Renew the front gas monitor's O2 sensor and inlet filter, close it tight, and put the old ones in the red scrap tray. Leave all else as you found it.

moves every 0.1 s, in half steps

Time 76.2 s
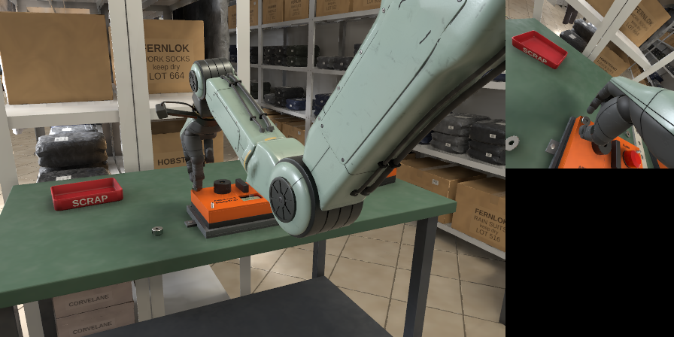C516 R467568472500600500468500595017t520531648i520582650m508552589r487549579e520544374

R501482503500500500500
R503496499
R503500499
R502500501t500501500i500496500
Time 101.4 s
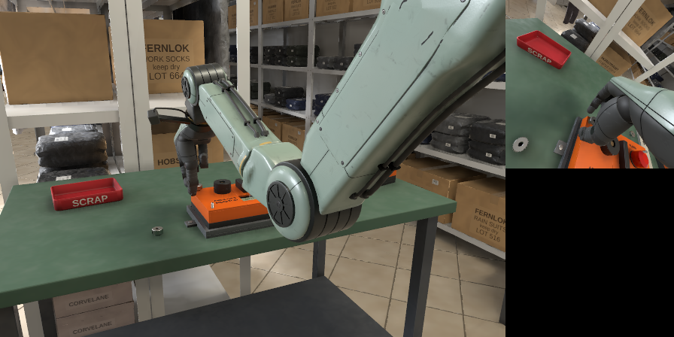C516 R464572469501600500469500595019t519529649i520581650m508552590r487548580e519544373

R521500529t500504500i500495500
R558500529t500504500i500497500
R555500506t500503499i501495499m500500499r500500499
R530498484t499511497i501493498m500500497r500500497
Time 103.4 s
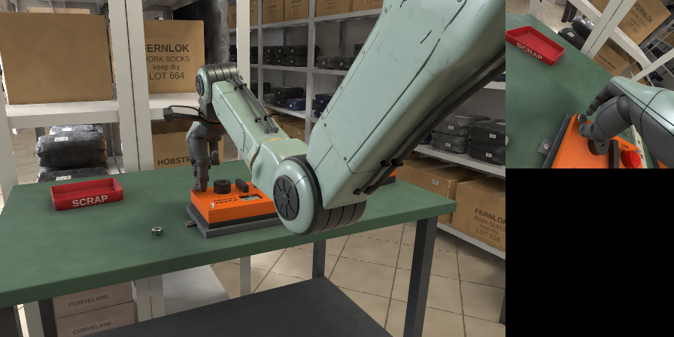C516 R471572474500600500469500595010t520535649i521576650m507552590r487548579e522544375

R482500474
R442500473
R443500491
R471502514t501500500
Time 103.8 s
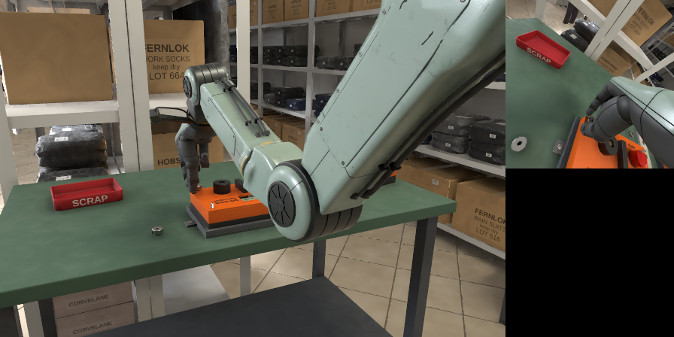C516 R464572470501600500469500595008t519537648i521576651m507553590r487548579e519544373

R519500529
R562498528
R559498508t498500500
R531500486t494505499
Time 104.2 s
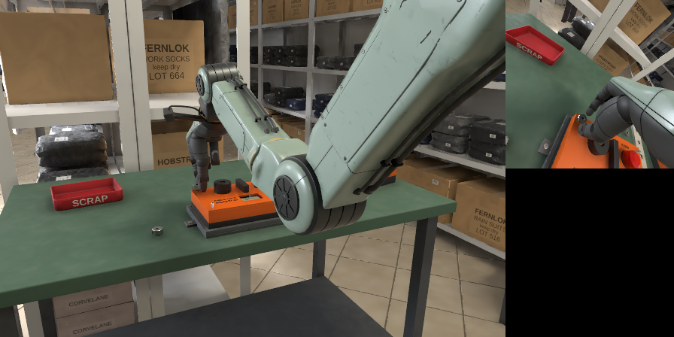C516 R471572474500600500469500595010t521535649i521576650m507552590r487548579e522544375

R482502474
R440502472t500501500
R443500491
R473500515
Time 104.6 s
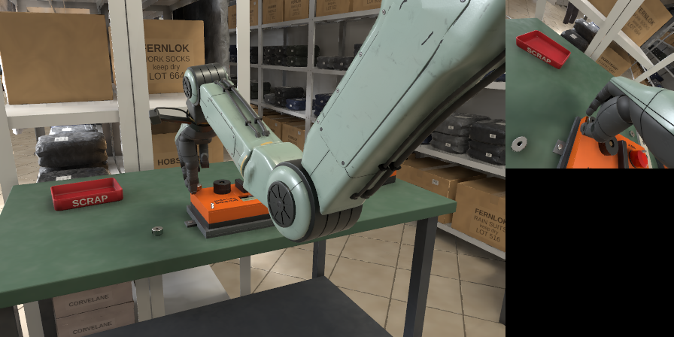C516 R464572470501600500469500595008t519537649i521576651m507553590r487548579e519544373

R519498529
R560498528
R557500507
R534500485t494505499
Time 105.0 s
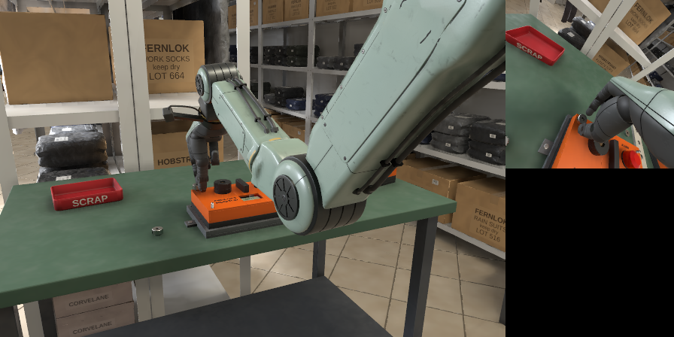C516 R471572474500600500469500595010t521535649i521576650m507552590r487548579e522544375

R483500472
R442500473
R443500493t501500500
R471502514t501500500
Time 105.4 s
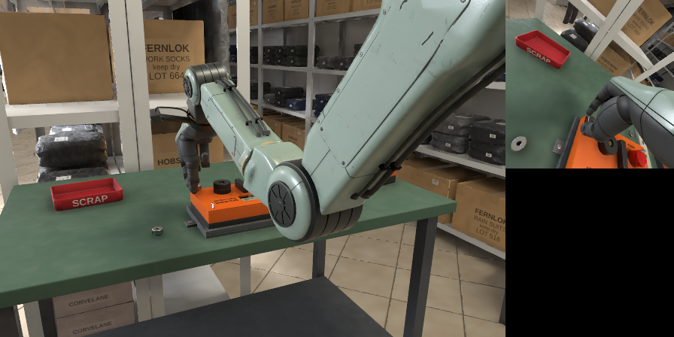C516 R464572470501600500469500595008t519537649i521576651m507553590r487548579e519544373

R519500529
R560498528
R557498507
R531500486t494505499
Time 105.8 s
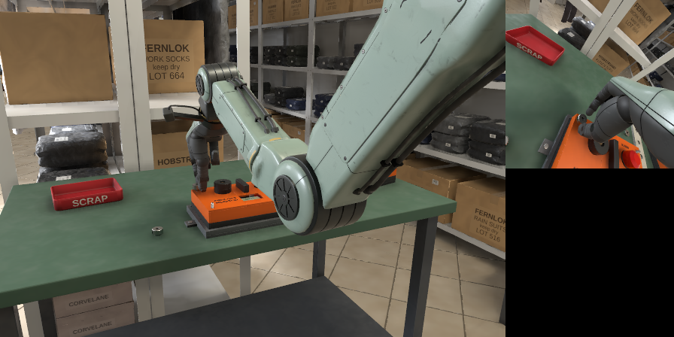C516 R471571474500600500469500595010t521535649i521576650m507552590r487548579e522544375

R482502474t498502499
R442502473
R443500491
R471500514
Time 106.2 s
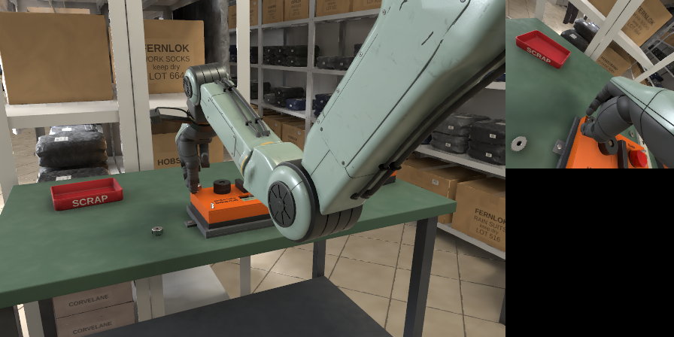C516 R464572470501600500469500595008t519537648i521576651m507553590r487548579e519544373

R519498529
R560498528
R557500507
R533500487
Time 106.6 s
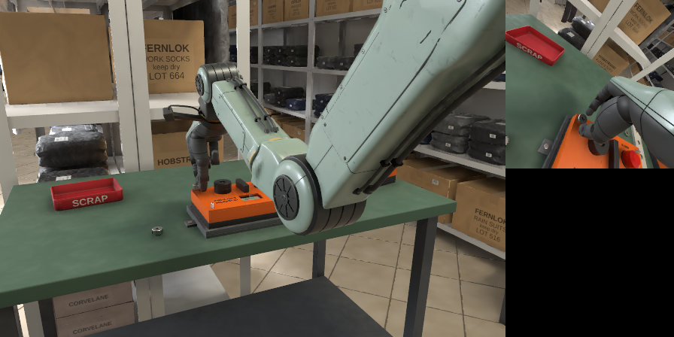C516 R471571474500600500469500595010t520535649i521576650m507552590r487548579e522544375

R482500474t499502500
R440502472
R443502491
R473500515
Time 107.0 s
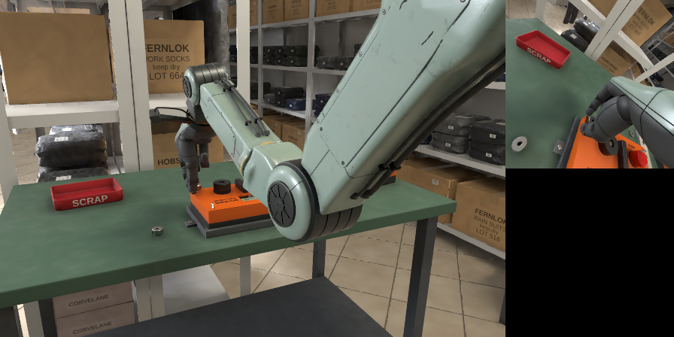C516 R464572470501600500469500595008t519537649i521576651m507553590r487548579e519544373

R519498529
R560500528
R559500508
R534500485
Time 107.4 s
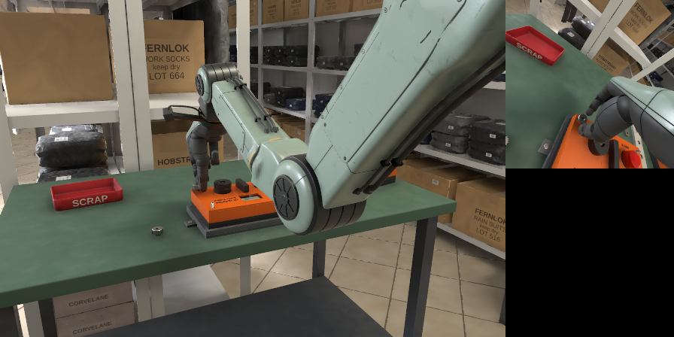C516 R471571474500600500469500595010t520535649i521576650m507552590r487548579e522544375

R483500472
R440500472
R443500493
R471502514
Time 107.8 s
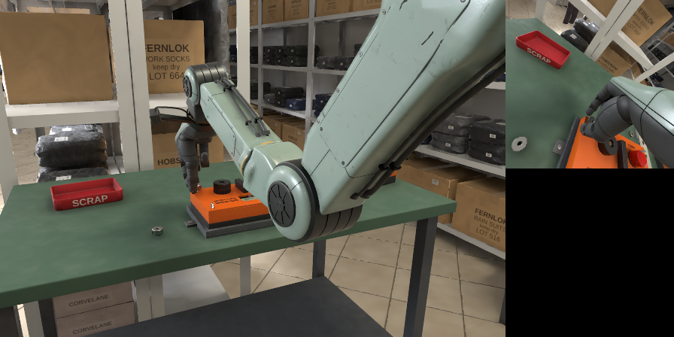C516 R464572470501600500469500595009t519536649i521576651m507553590r487548579e519544373

R519500529
R559498529
R555498519
R526500510
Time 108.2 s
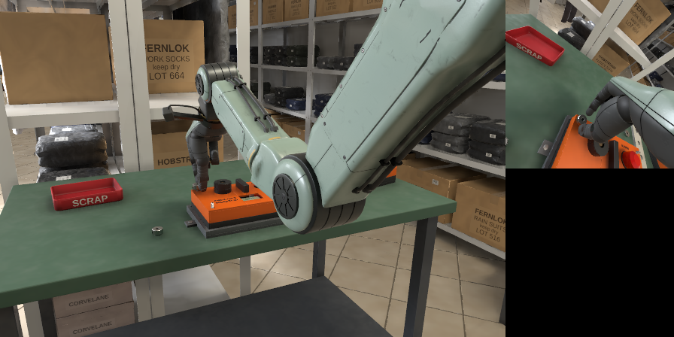C516 R471571475500600500469500595011t520534649i521576650m507552590r487548579e522543376

Rt499503499
R498502499
hold
hold
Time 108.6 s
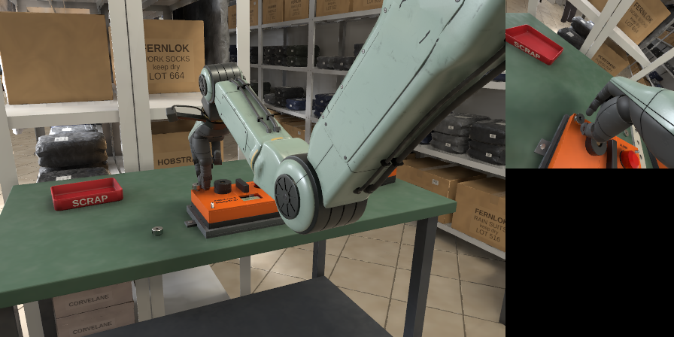C516 R472572475501600500469500595008t519537648i521576650m507552590r487548579e522543376

hold
hold
R500500500
R501498498
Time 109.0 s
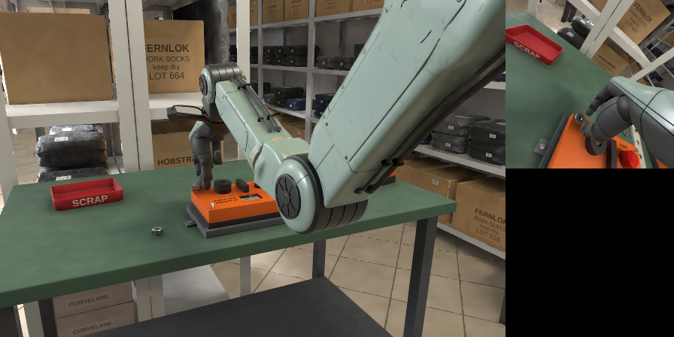C516 R472572475501600500469500595008t519537648i521576650m507552590r487548579e522543376

hold
hold
R505500487
R502500473
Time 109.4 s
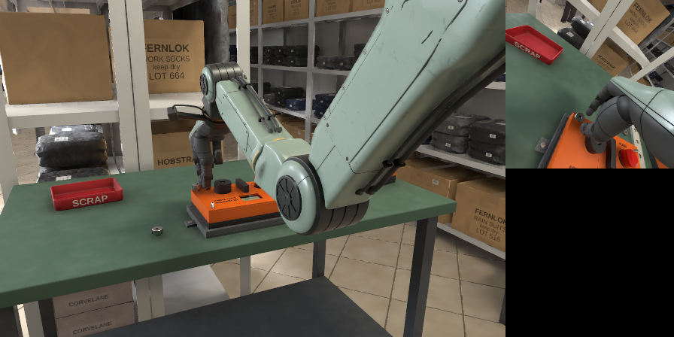C516 R472571474500600500469500595008t519537648i521576650m507552590r487548579e522544375

R471500469t500499500
R440500477
R447500499
R479502520
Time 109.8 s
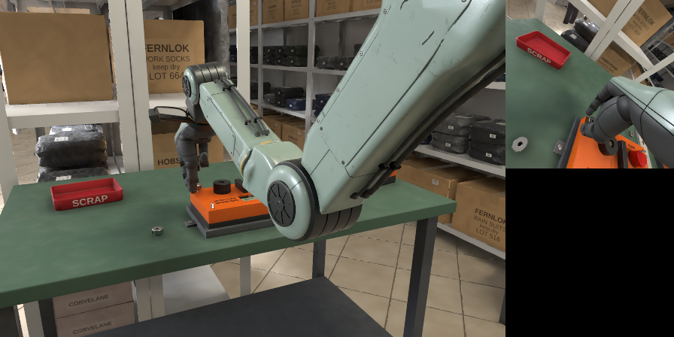C516 R464571470501600500469500595009t519536648i521576651m507552590r487548579e519544373

R530500529
R563498525
R555498502
R522500483t497505500
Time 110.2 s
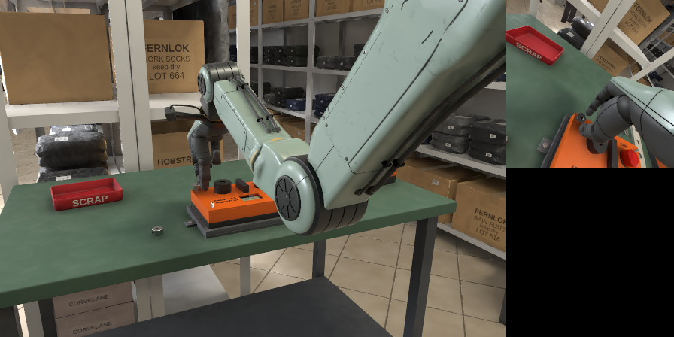C516 R472571473500600500469500595010t520535649i521576650m507552590r487548579e522544375

R472502472t500502500
R438500476
R448500497
R482500519
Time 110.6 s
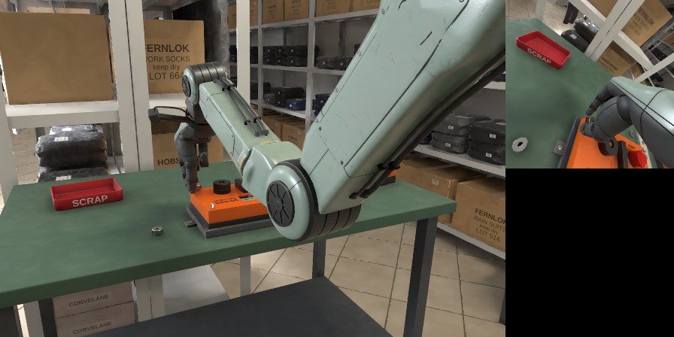C516 R464571470501600500469500595008t520537649i521576651m507553590r487548579e519544373

R530498529
R562500524
R552502503
R520500482t498504499
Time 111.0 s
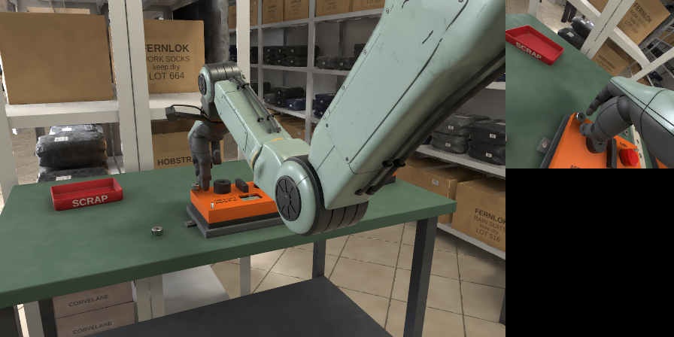C516 R472571474500600500469500595009t520536649i521576650m507552590r487548579e522544375

R470500471t499501500
R438500476
R448500497
R482502519
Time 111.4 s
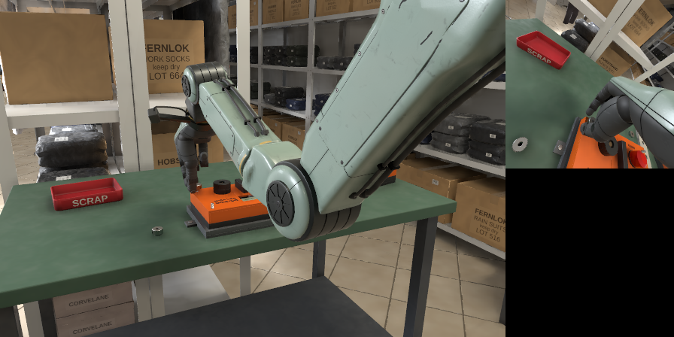C516 R464571470501600500469500595008t519537649i521576651m507553590r487548579e519544373

R530500529
R563500525
R552498503
R520500482
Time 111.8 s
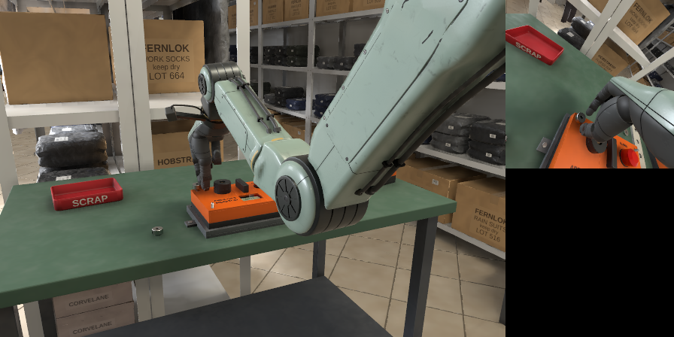C516 R472571474500600500469500595009t519536649i521576650m507552590r487548579e522544375

R472500472
R437500474
R448500497
R482502519
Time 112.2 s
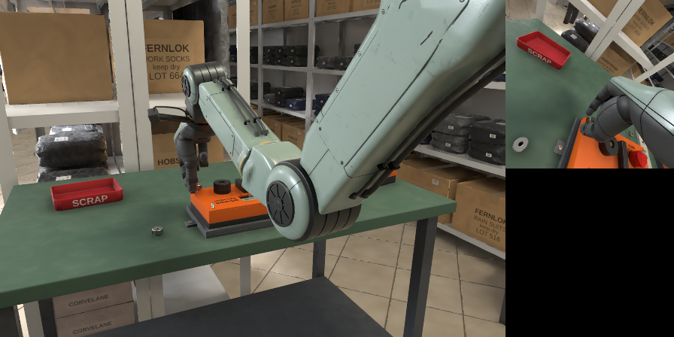C516 R464571470501600500469500595009t519536649i521576651m507552590r487548579e519544373

R529498531
R561500526t501499500i500501500
R545500500t498500499
R508500479
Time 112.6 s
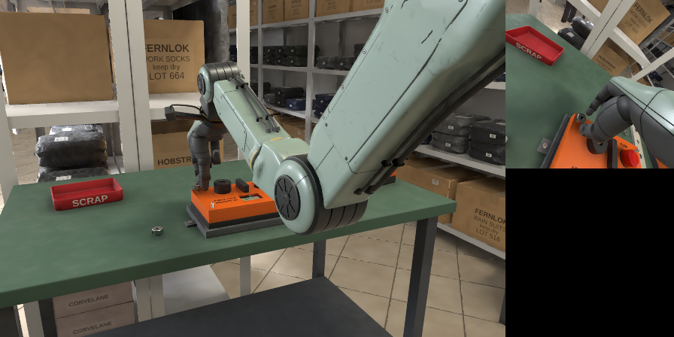C516 R471571473500600500469500595010t520535649i521576650m507552590r487548579e522544375

R483500483
R478502496
R487502501
hold
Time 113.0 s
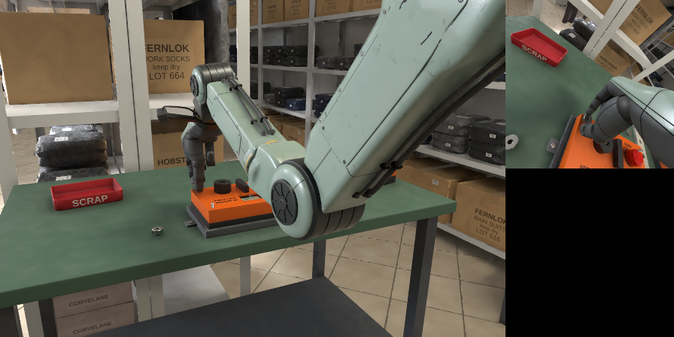C516 R468571471501600500469500595010t519535648i521577651m507553590r487548579e521544374

hold
Rt500501500i500497499
Rt500504501i500494500
Rt500504500
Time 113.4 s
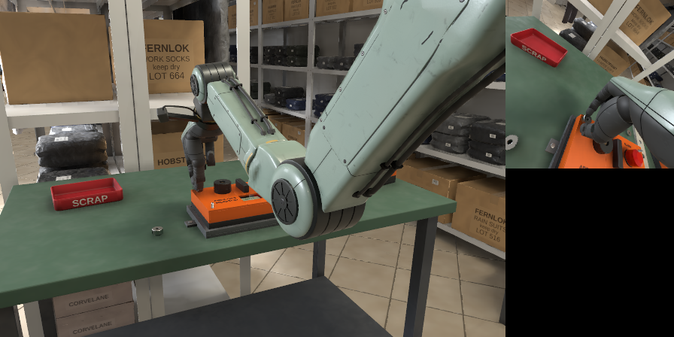C516 R468571471501600500469500595008t519536649i521575650m507553590r487548579e521544374

Rt500505500i500501500
Rt500503499i501495499
Rt501507498i502490497m501500498r500500498
Rt501511497i502485496m501500496r500500496
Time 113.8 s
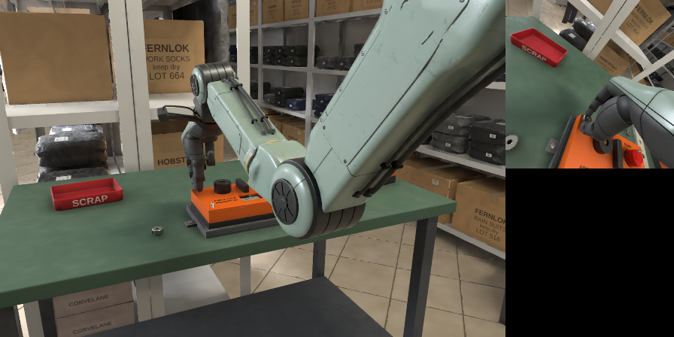C516 R468571472500600500469500595006t519538649i521574651m508553589r487548579e521544374

Rt501513496i502485495
Rm500500496r500500496
Rm500500496r500500497
Rm500500496r500500497
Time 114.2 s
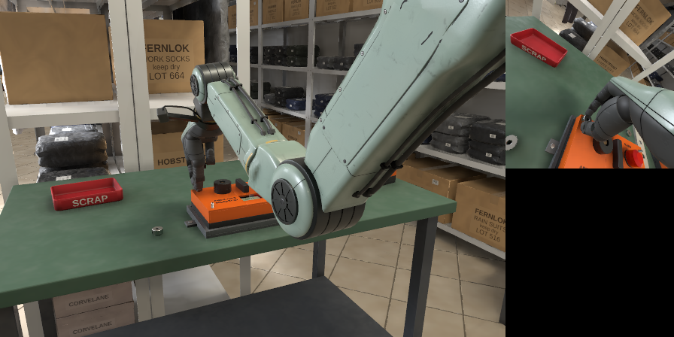C516 R468571472500600500469500595005t520539648i521573650m508553584r487548574e521544374

Rm500500496r500501497
hold
Rm500500496r500501497
R500496500
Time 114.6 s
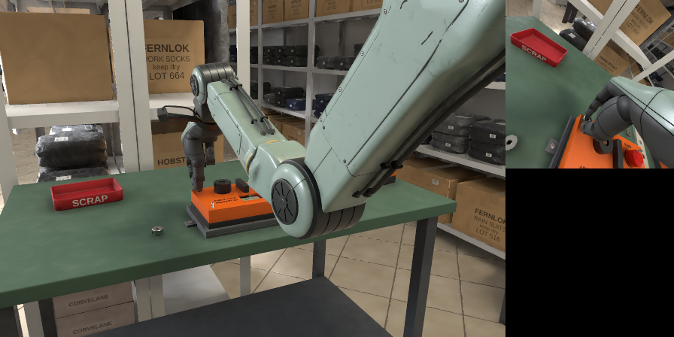C516 R468571472500600500469500595005t520539648i521573650m508553580r487549571e521544374

R500490500m500500497r500501497
R500484500m500501497
R494480498
R469488486r499501499
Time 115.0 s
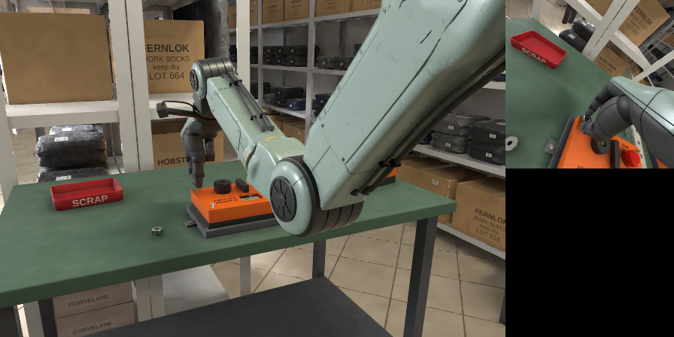C516 R468568471500600500469500595005t520539648i521573650m509554576r487550568e520543375

R442502473
R431520467
R435532468
R438540472
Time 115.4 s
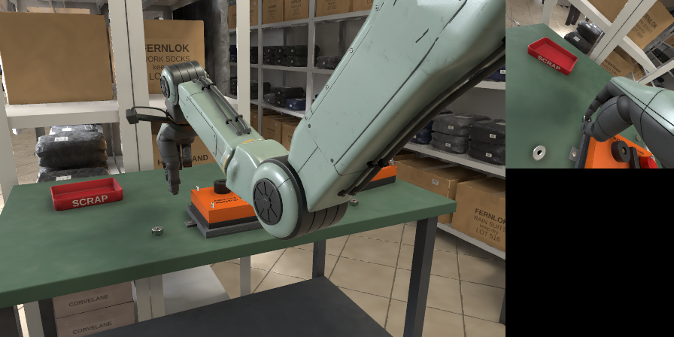C516 R454572465501600500469500595005t520539648i521573650m509554575r486551567e514543371

R442544473
R447546475
R455544478
R473532487
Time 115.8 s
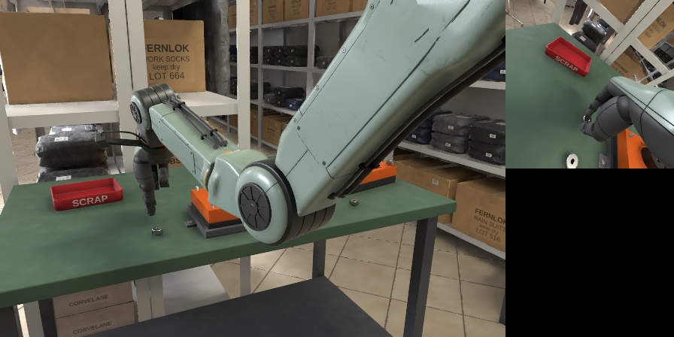C516 R442582459501600500469500595005t520539648i521573650m509554575r486551567e510543368

R493518497
R500512500
R503510499t501509498i502490497
R501506498t500503499i500496499
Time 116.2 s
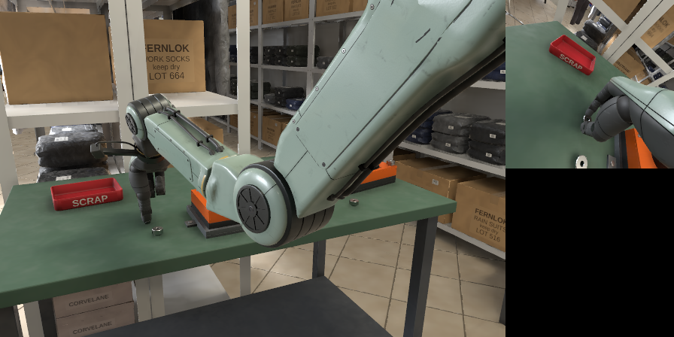C516 R441586459501600500469500595006t520539648i521573650m509554575r486551567e509543367

Rt500499500i500501500
hold
Ri500501500
Rt500499500i500501500
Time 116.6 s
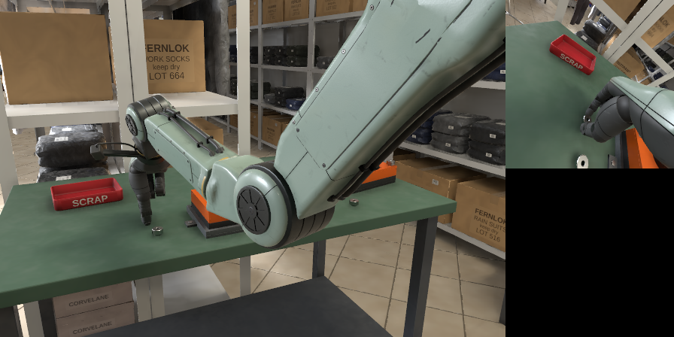C516 R441586459501600500469500595008t519537649i521575651m509554575r486551567e510543367

Rt500497500i499503500
Rt500493500i499507499m500498503r500499504
Rt500495500m500499505r500499506
Ri499503500m499499510r501499506
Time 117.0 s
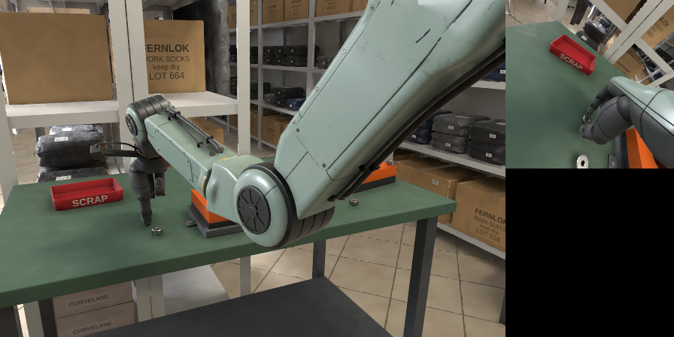C516 R441586459501600500469500595016t519531649i520581650m509552578r486550571e510543367

Ri500501500m499500510r501499507
Rm500498505r500499506
Ri500499500m500500503r500499505
Rm500501502
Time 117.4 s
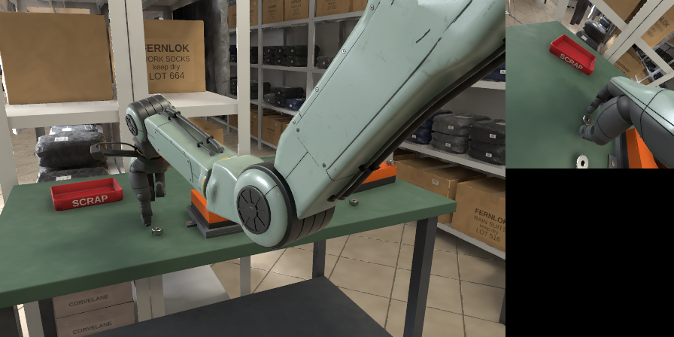C516 R441586459501600500469500595016t519531649i520582650m508551587r486549578e510543367

Rm500501502
Rm500501502
hold
R499500502
hold
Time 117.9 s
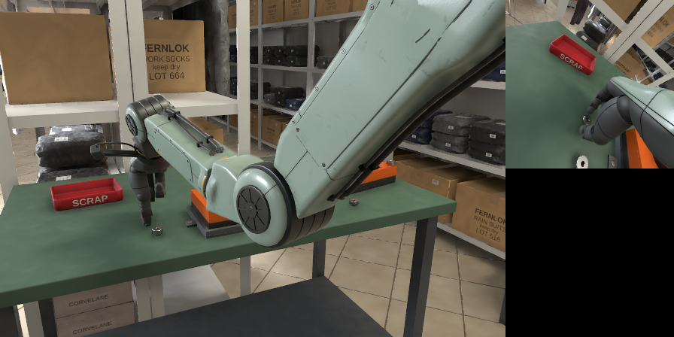C516 R441586459501600500469500595017t519531649i520581650m508553589r487549579e509543367

hold
hold
R504478500t500497500i499503500
R512458502t500493500i499507500
R541454511500498500500t500490500i499510500
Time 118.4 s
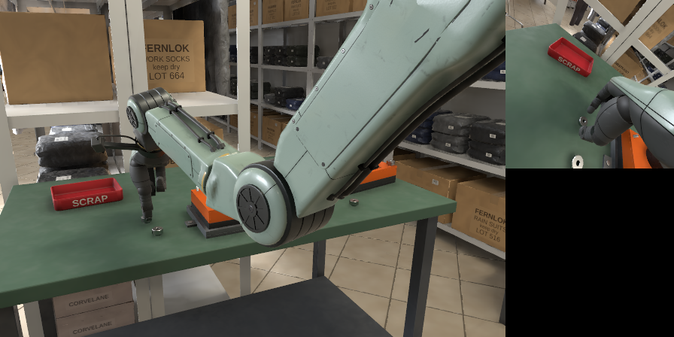C516 R442581459500600500469500595021t519528649i520584650m508553589r487549579e510543368

R572458519500496500500t501489500i500511500
R588460523498494499500t500489500i500511500
R589460524
R588466523500496500500
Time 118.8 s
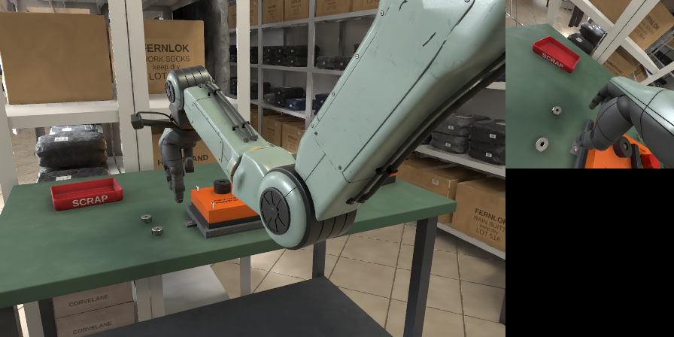C516 R460572464500600500466500594041t519515649i519598650m508553589r487549579e518545370

R587470525500496500500
R589470526498496499500
R589472524498496499500
R579476522500496500500
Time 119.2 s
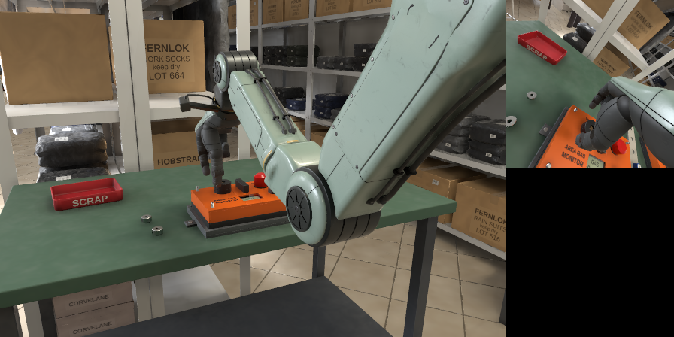C516 R479565470500600500463500593043t519514649i519599650m508553589r487549579e526546373

R568480518500496500500
R556484515
R545486511499498497500
R525492508
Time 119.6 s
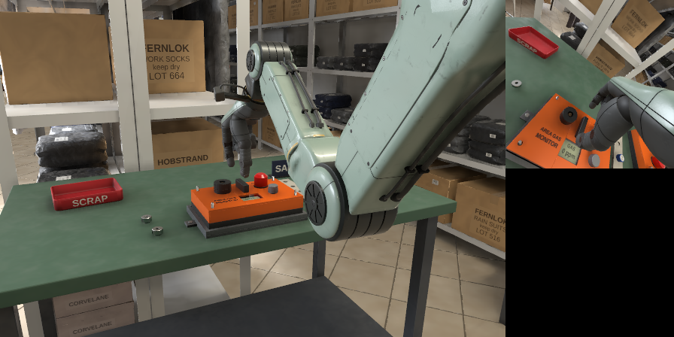C516 R492561473500600500460500592043t519514649i519599650m508553589r487549579e532546376

R507498503
R500500500500500500500
hold
hold
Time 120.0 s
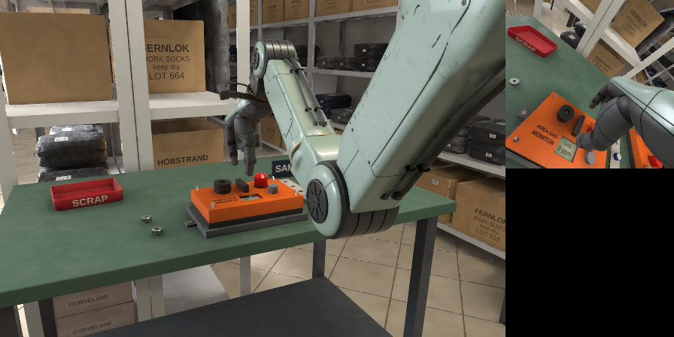C516 R493561473500600500460500592043t519514649i519599650m508553589r487549579e532546376

hold
hold
R502524501
R504546500
R504544500
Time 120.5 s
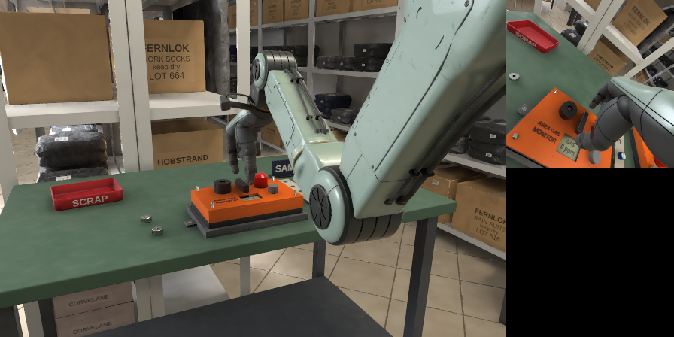C516 R494567473500600499460501592043t519514649i519599650m508553589r487549579e533547375

R502534501
R500522500
R500512500
hold
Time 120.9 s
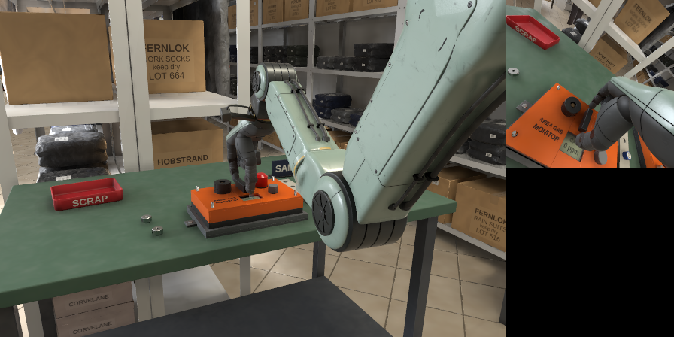C516 R494572474500600500460500592043t519514649i519599650m508553589r487549579e534548373

hold
Rt500504500i500499500
Rt500507500i500495500
hold
Rt500505500i500495500
